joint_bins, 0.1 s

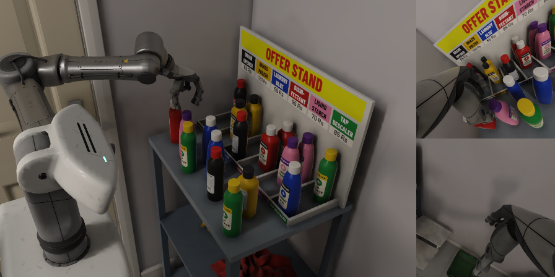R joints 15 127 16 103 120 -74 26, 487 -464 436, 0 0 -100, 100 0 0, 104, tips 9 -10 133, 25 112 135, 7 113 135, -11 113 131. L joints 116 120 -109 127 80 -62 43, 491 545 206, 1 0 -100, -98 -19 -1, 47, tips 13 -19 134, 26 -82 135, 7 -82 135, -11 -44 71. Torso joints 653. Base. Camera 68 -439 826, 37 73 -58, 89 -45 0

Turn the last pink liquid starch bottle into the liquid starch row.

128 128 128 128 128 128 128 255 128 128 128 128 128 128 128 128 128 128 128 128 128 129 128 129 128 128 128 117 128 128 128 128 128 128 128 128 128 128 128 128 128 128 128 128
